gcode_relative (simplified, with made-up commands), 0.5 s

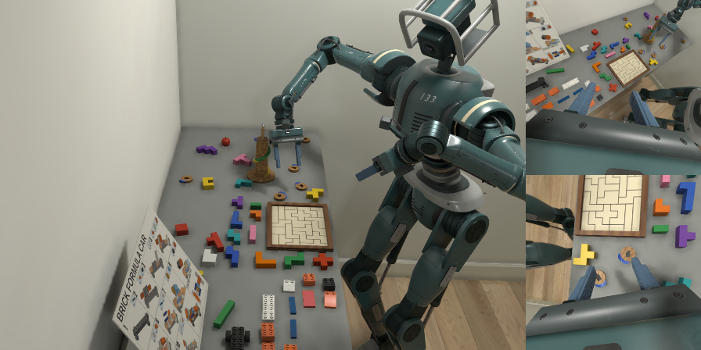R 347 -319 115, 8 49 -87, 98 -17 0, 63. L 418 235 394, 24 -66 -71, -94 -34 0, 62. Base. Camera 1231 1304 1135, -38 -78 -50, -91 42 3

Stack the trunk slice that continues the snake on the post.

T1 G91 G1 X20.5 Y15.5 Z-26.3 A-1.3 B0.3 C20.3 S63.0
